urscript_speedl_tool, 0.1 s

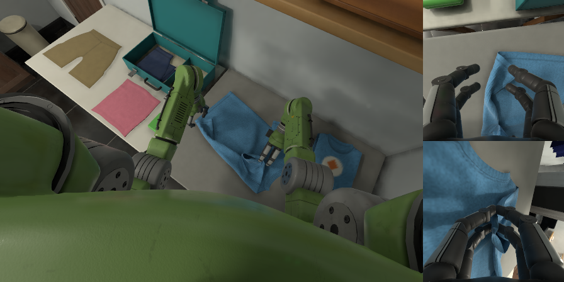R 235 739 186, -35 73 -59, -38 -69 -62, 0, tips 19 -1 147, 18 8 147, -18 10 148, -18 -8 148. L -72 688 371, 0 100 0, 69 0 72, 46, tips 18 31 147, 18 -31 147, -18 -31 147, -18 31 147. Base. Camera 1565, 0 94 35, 100 0 0

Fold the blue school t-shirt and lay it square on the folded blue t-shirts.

speedl(in_tool([0.005, -0.046, 0.023, -0.23, 0.01, -0.04]), a=5) # right
rq_move(254) # right
set_thumb([0.000, 0.000, 0.000]) # right
set_index([0.000, 0.000, 0.000]) # right
set_middle([0.000, 0.000, 0.000]) # right
set_ring([0.000, 0.000, 0.000]) # right
speedl(in_tool([0.000, 0.000, 0.000, 0.00, 0.00, 0.00]), a=5) # left
rq_move(162) # left
set_thumb([0.000, 0.000, 0.000]) # left
set_index([0.000, 0.000, 0.000]) # left
set_middle([0.000, 0.000, 0.000]) # left
set_ring([0.000, 0.000, 0.000]) # left
set_base([0.000, 0.000, 0.00])
